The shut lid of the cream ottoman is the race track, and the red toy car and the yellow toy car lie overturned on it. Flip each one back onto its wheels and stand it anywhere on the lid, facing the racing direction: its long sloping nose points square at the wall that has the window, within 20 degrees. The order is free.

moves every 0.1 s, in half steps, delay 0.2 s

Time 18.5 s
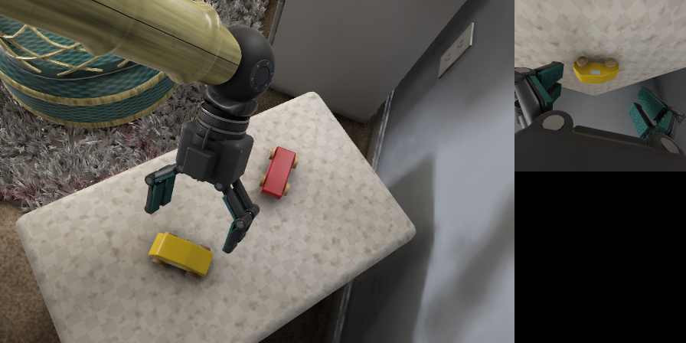C565 R498632290485579440585479451112e412516302

R525508524512514466500
R526508526512516466500
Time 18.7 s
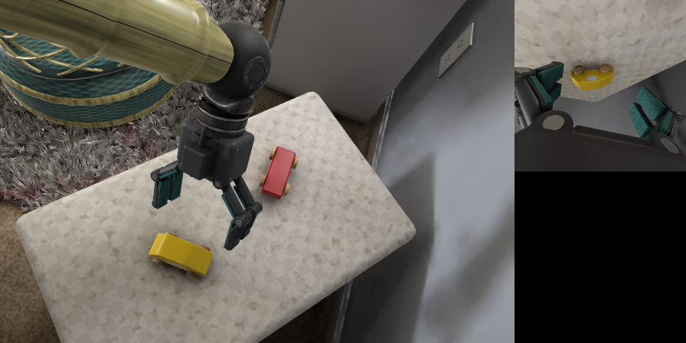C565 R500633292491583445578471445112e408519300

R528508530513516468500
R529508531514516470500
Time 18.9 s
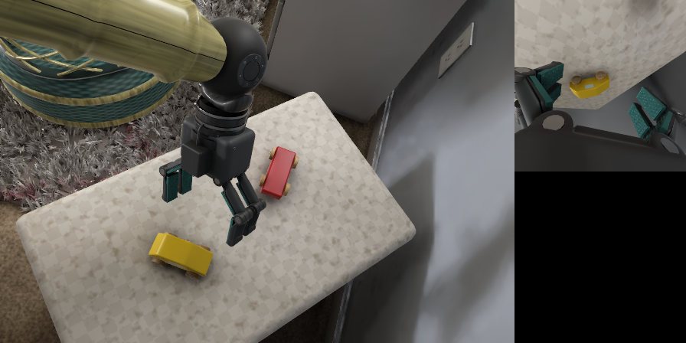C565 R503633295499586449571464439112e405522299

R530508536515518472500
R532506536515520472500
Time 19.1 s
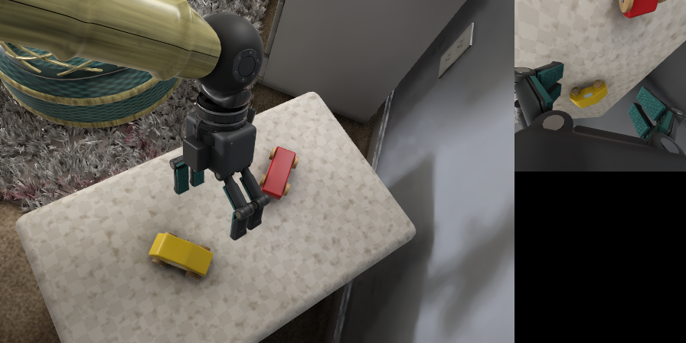C565 R506634298506588453562460433112e402525298

R533506538518520472500e474530493
R531506537519520474500
